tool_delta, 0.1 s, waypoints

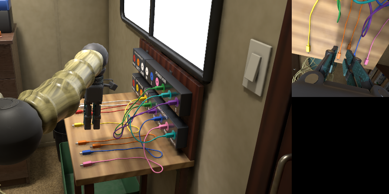R -163 521 945, -6 100 -2, 25 0 -97, 26. Camera 1366, 2 41 91, 100 -4 0

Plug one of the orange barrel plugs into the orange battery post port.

R497500535500499492500
